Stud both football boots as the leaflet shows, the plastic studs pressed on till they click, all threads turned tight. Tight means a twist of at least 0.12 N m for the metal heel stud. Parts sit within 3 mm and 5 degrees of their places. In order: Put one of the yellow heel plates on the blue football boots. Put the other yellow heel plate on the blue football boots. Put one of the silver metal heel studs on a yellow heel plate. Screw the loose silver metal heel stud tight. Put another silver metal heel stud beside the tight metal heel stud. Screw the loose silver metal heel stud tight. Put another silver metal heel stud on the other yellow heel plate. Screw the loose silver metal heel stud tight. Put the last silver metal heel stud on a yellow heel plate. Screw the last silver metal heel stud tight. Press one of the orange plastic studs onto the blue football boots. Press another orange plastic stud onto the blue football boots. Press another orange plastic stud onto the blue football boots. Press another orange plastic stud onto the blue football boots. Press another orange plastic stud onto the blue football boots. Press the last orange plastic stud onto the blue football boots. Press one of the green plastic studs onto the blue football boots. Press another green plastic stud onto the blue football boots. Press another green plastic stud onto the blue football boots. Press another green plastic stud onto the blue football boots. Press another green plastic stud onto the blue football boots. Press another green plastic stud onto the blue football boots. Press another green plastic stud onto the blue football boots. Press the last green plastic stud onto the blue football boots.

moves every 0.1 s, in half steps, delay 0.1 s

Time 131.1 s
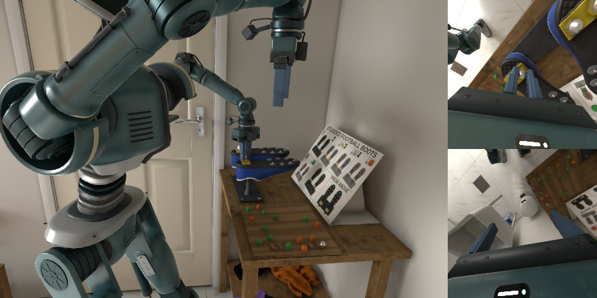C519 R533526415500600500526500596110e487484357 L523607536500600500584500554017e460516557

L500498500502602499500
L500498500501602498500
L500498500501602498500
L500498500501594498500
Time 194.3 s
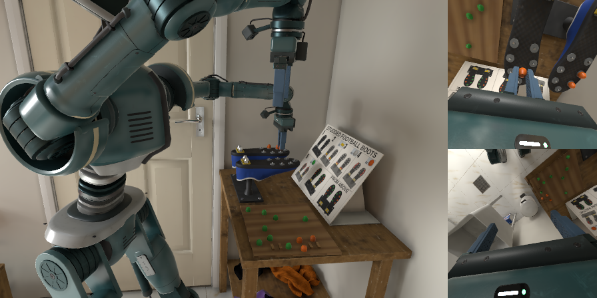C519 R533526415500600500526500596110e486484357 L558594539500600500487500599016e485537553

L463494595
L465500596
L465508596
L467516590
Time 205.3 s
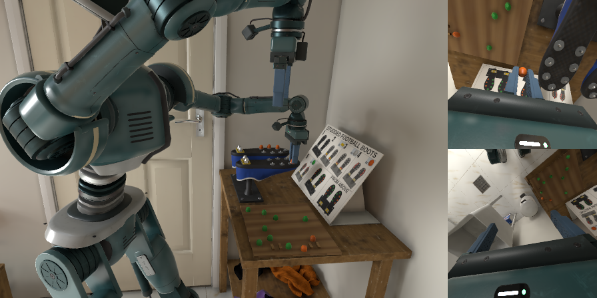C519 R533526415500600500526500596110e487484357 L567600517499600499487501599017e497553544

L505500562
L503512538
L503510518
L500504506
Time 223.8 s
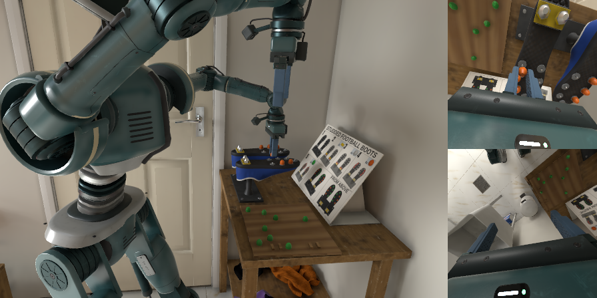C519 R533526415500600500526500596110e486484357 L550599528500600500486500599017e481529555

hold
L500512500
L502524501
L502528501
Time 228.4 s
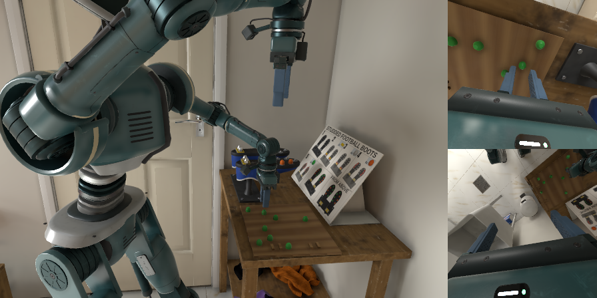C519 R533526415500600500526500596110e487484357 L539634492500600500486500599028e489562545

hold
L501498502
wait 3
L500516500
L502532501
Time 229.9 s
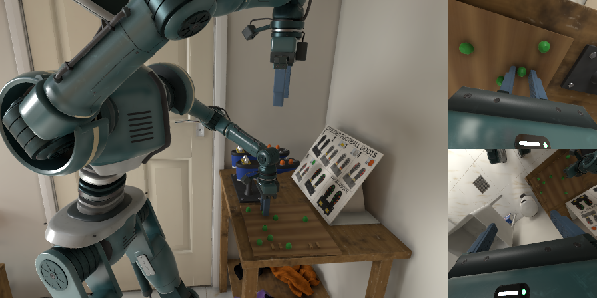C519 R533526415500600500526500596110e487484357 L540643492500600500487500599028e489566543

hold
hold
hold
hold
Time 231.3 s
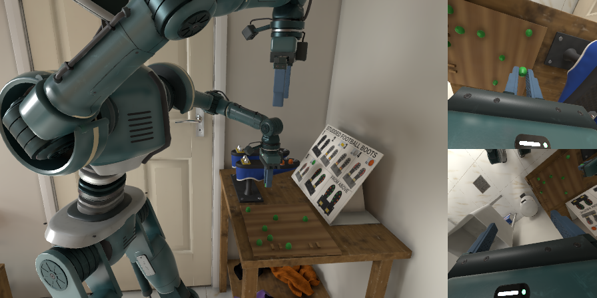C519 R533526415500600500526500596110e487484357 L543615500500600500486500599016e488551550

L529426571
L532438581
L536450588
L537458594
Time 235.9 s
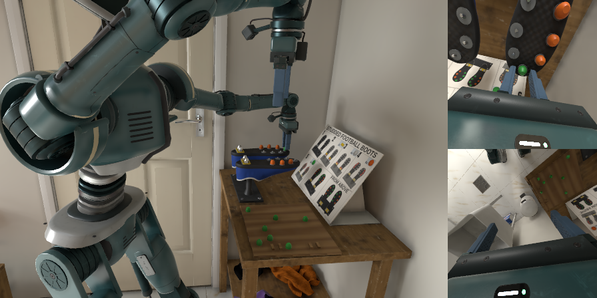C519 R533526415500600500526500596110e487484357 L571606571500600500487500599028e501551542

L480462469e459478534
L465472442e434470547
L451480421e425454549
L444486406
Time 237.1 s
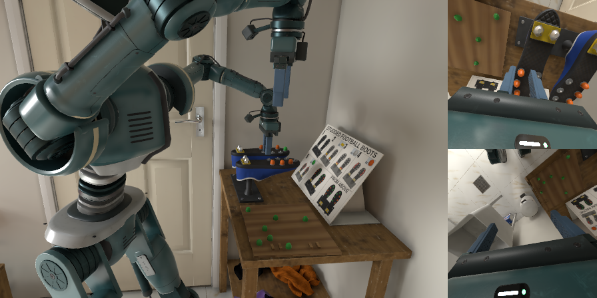C519 R533526415500600500526500596110e486484357 L542596524500600501487499599028e477517554

L447540413
L452556423
L462576439
L472592454
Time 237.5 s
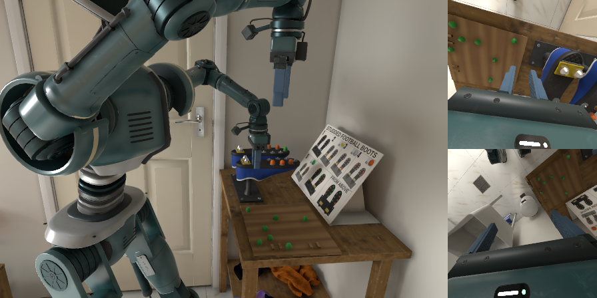C519 R533526415500600500526500596110e486484357 L530605505501600501487500599028e480524555

L484598470
L490596485
L494578492
L499558498
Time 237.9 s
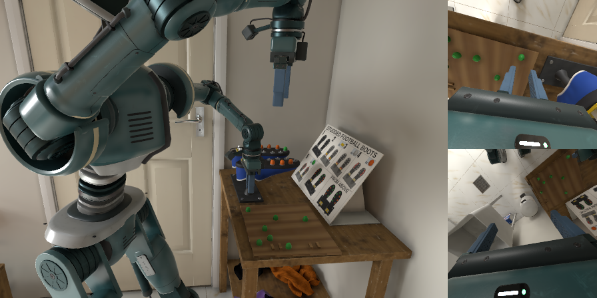C519 R533526415500600500526500596110e486484357 L526626497500600500487500599028e483544553

L500532500
L500510500
hold
L500500500
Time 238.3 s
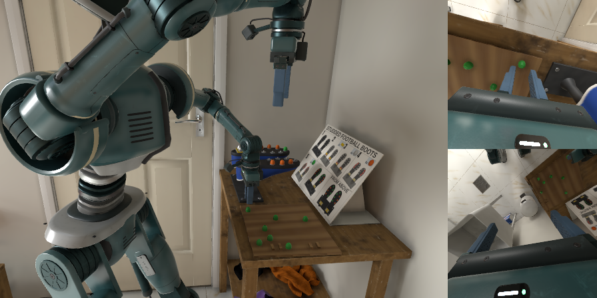C519 R533526415500600500526500596110e486484357 L525634497500600500487500599028e483550552

hold
L500512500
L501526498
L499536498
L500536500
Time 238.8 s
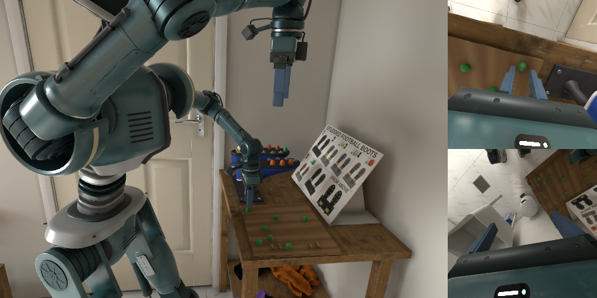C519 R533526415500600500526500596110e486484357 L525637497500600500487500599028e483552551

L500526500
L500516500
hold
L500502500
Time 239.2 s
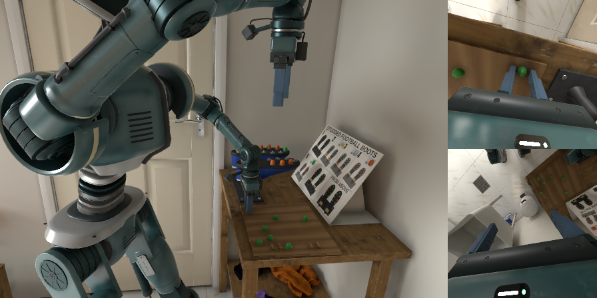C519 R533526415500600500526500596110e486484357 L525643496500600500487500599028e483556550

L500502500500500500472
hold
hold
hold
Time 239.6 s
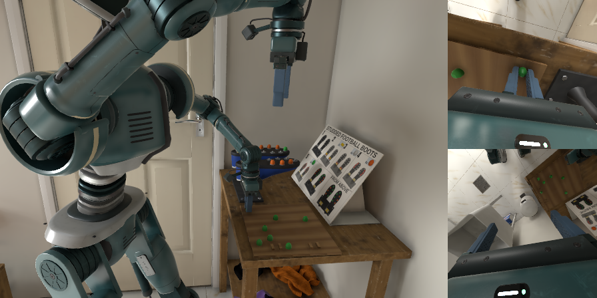C519 R533526415500600500526500596110e486484357 L525643496500600500487500599017e483557550

hold
hold
L500480500
L499456502
L503430505
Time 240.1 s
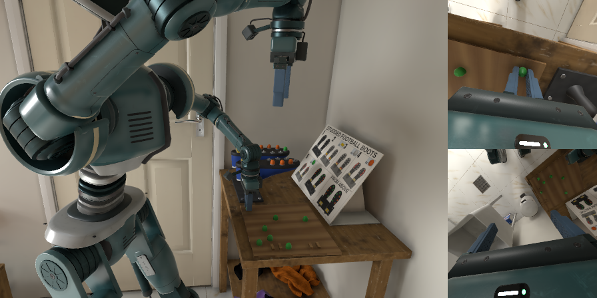C519 R533526415500600500526500596110e486484357 L525641496500600500487500599016e483555551

L506414508
L509404517
L515402527
L522406538
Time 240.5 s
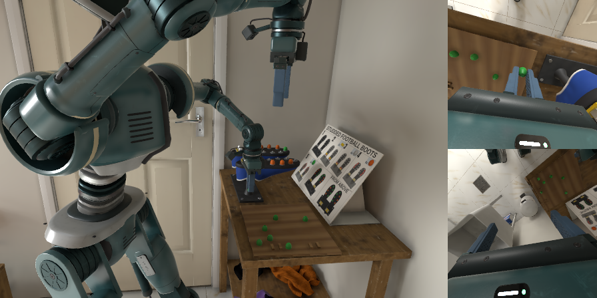C519 R533526415500600500526500596110e486484357 L527623499501600500487500599016e483541554

L529412548
L535420558
L539428566
L543440573
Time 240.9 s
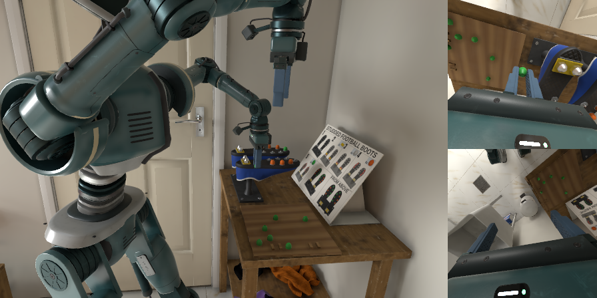C519 R533526415500600500526500596110e486484357 L534602511500600500487500599016e479520554

L547452581
L550464586
L551472588
L553484589
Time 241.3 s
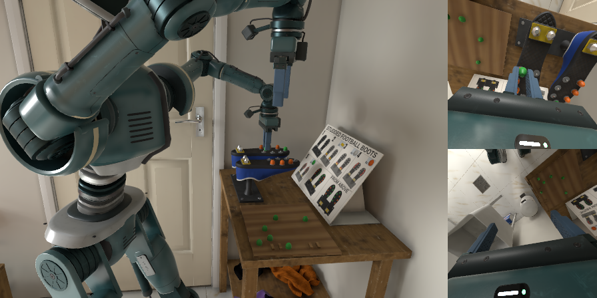C519 R533526415500600500526500596110e486484357 L544591529500600500487500599016e476514554

L554494591
L556506594
L554516591502500499500
L548526585
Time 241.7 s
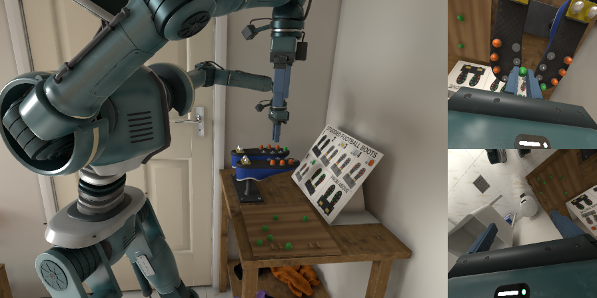C519 R533526415500600500526499596110e486484357 L554590547500600499487501599016e480524555

L542532575e542598477
L530534553e534560477
L520530531
L510518515
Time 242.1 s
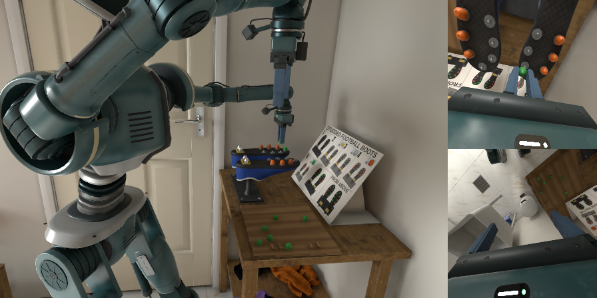C519 R533526415500600500526500596110e486484357 L563597563500600499487501599016e488544551

hold
hold
hold
L502514501
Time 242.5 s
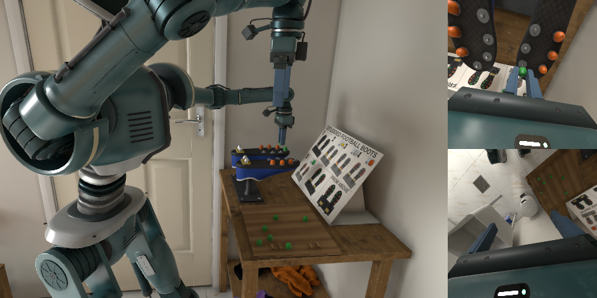C519 R533526415500600500526500596110e486484357 L564599565500600500487500599016e490547550

L502526501
L500528500
L500524500
L500520500
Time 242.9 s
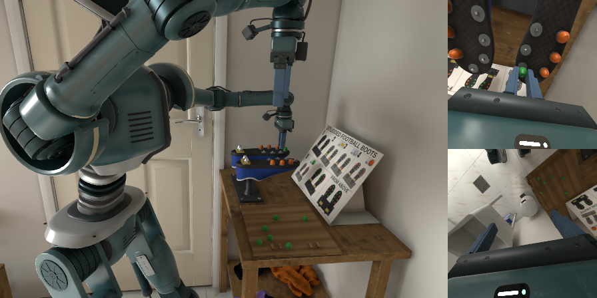C519 R533526415500600500526500596110e486484357 L564604565500600500487500599016e490548549

L500518500
L500516500
L500518500
L500526500
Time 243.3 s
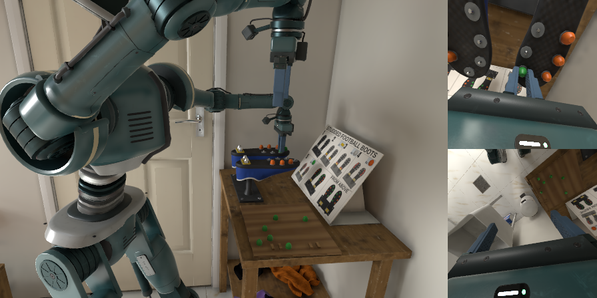C519 R533526415500600500526500596110e486484357 L564607565500600500487500599016e490550549

L500538500
L500540500
hold
hold
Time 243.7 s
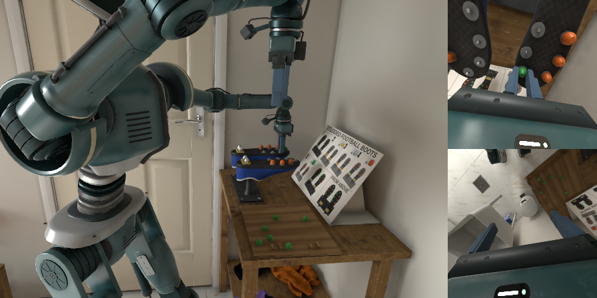C519 R532526414501600501526499596110e487484357 L564608565501600501487500599016e490550549

hold
L500514500
L500496500
L500492500
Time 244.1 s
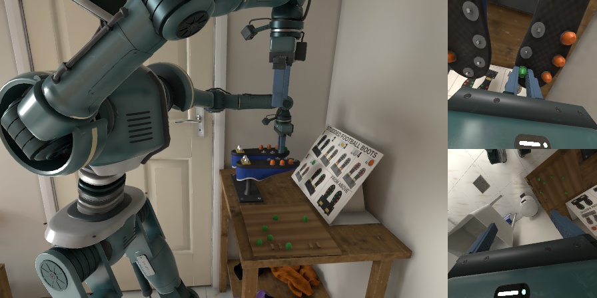C519 R533526414500600500526499596110e487484357 L564608565500600500487500599016e490550549

L500490500
hold
hold
L500490500500500500512
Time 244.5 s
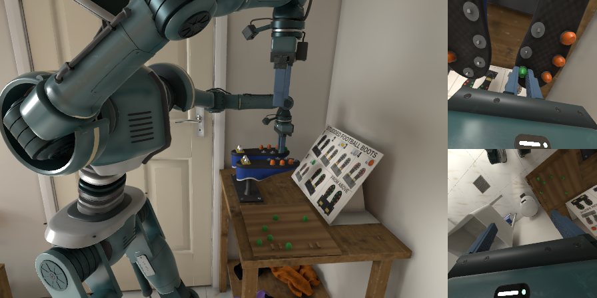C519 R533526415500600500526500596110e486484357 L564608565500600500487500599016e490550549

hold
hold
hold
L500500500
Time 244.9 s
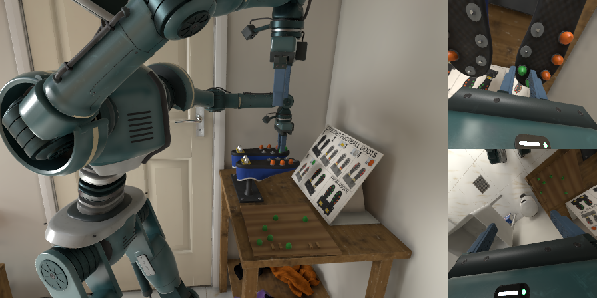C519 R533526415500600500526500596110e486484357 L564606565500600500487500599028e490549549

L499482498
L498462491
L493460460
L485468423
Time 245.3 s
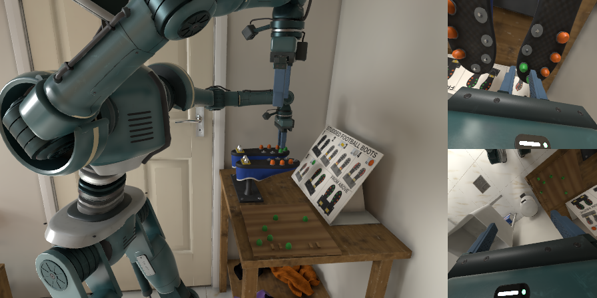C519 R533526415500600500526500596110e486484357 L564601563500600500487500599028e490548549

L481480403
L478490391
L477498389
L479504389
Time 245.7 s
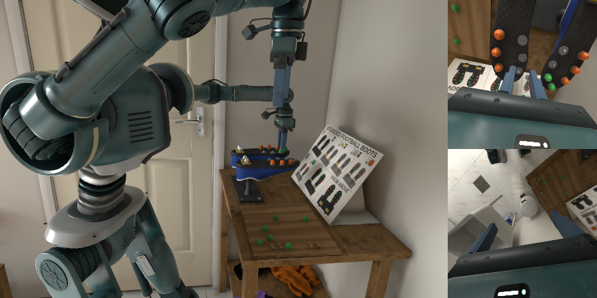C519 R533526415500600500526500596110e486484357 L560597541500600501487499599028e486542553

L481512390
L478520391
L479526394
L481534396
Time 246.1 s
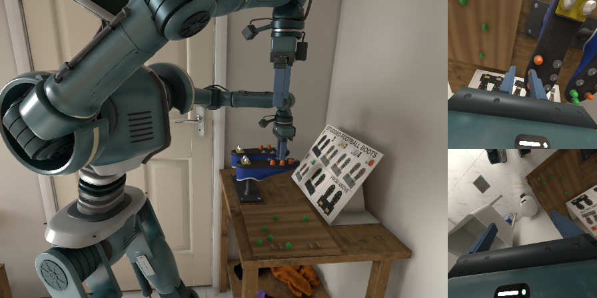C519 R533526415500600500526500596110e486484357 L555600517500600501487499599028e487547551

L482544401498500501500
L482554405
L484566414
L487576425
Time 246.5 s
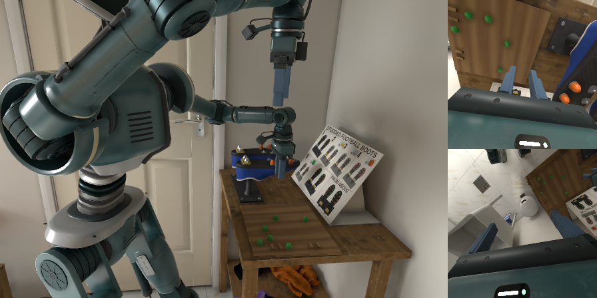C519 R533526415500600500526500596110e486484357 L552610495500600500487500599028e493561544

L490586443
L493588460
L496574480
L498552493
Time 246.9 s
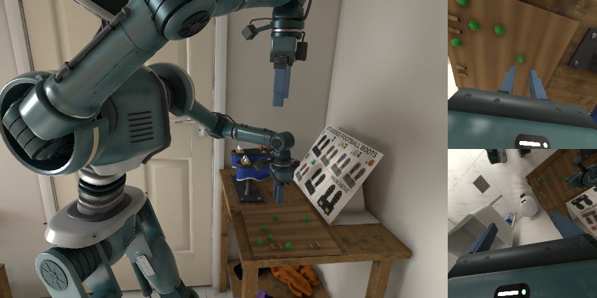C519 R533526415500600500526500596110e486484357 L550629484500600500487500599028e495573536

L499528498
hold
L500500500
hold
L500502500
L498514499
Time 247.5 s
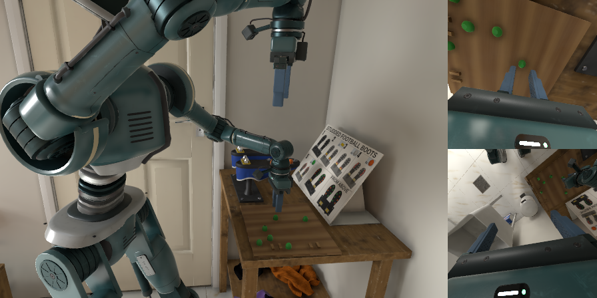C519 R533526415500600500526500596110e486484357 L549634484500600500487500599028e494575534

L496530499e499504498
L498536499
L500534500
L498526499
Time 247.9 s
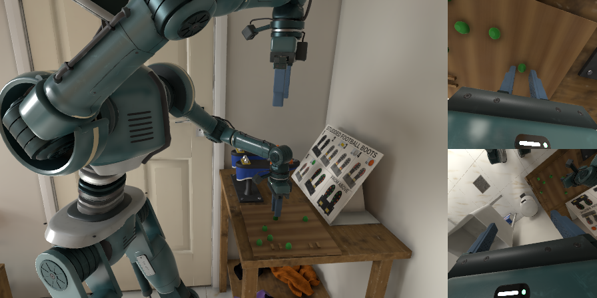C519 R533526415500600500526500596110e486484357 L549639483500600500487500599028e493577534

L500514500
hold
L500502500
L500500500500500500472
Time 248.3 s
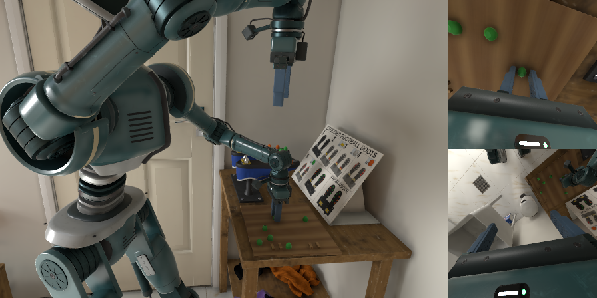C519 R533526415500600500526500596110e486484357 L549643483500600500487500599028e493578533

hold
hold
hold
hold
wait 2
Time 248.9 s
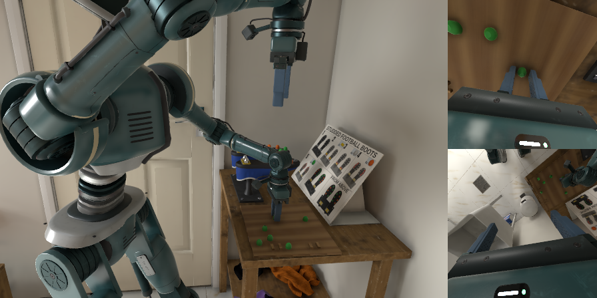C519 R533526415500600500526500596110e486484357 L549643483500600500487500599025e493578533

hold
hold
hold
L500482500
L499460502
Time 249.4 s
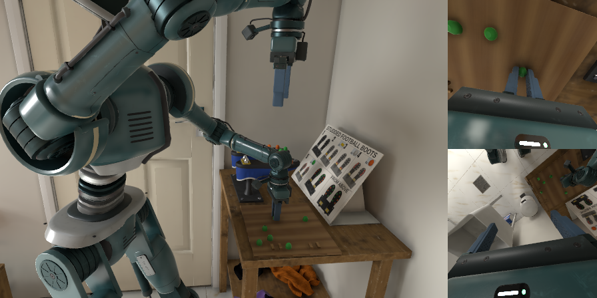C519 R533526415500600500526500596110e486484357 L549643483500600500487500599017e493578533

L501436511
L502422521
L502416534
L503416547
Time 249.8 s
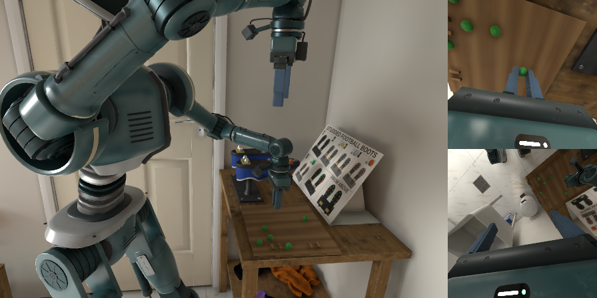C519 R533526415500600500526500596110e486484357 L549630486500600500487500599017e493573537

L504420557
L503426566
L506434573
L506440579
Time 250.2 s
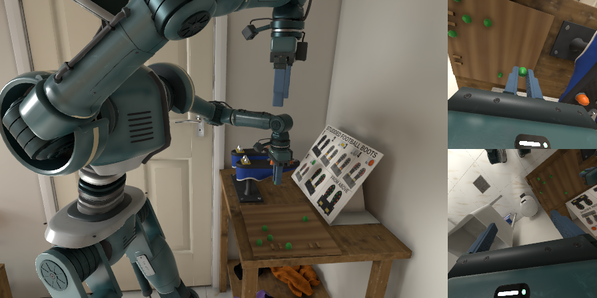C519 R533526415500600500526500596110e486484357 L550612498500600500487500599017e491560545

L507448583
L507454588
L509462590
L507468594
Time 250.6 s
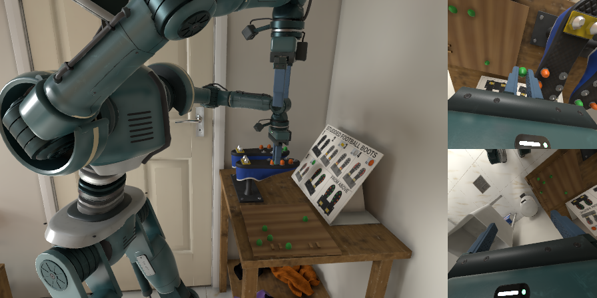C519 R533526415500600500526500596110e487484357 L551600517500600500487500599017e485543553

L507476596
L509482597502500499500
L510490599
L508498598
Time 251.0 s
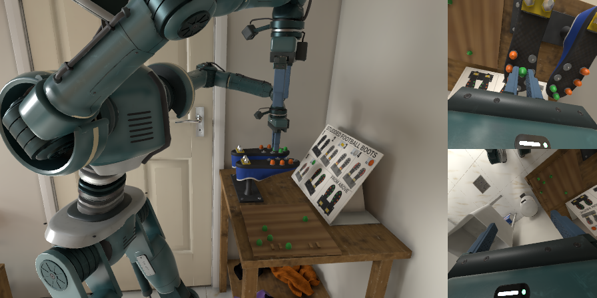C519 R533526415500600500526499596110e486484357 L553595538500600500487500599017e481524554

L507508594500500500500
L507516583
L505522560
L502524536
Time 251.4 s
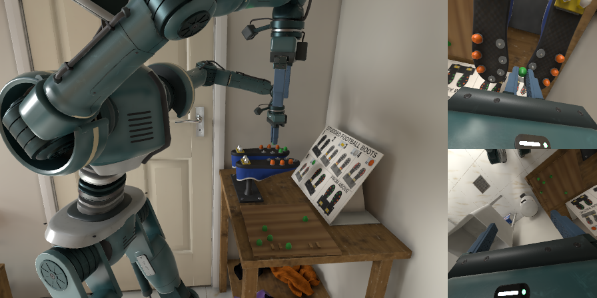C519 R533526415500600500526500596110e486484357 L554596558500600499487501599017e481524554

L501514517
hold
L500500500
hold
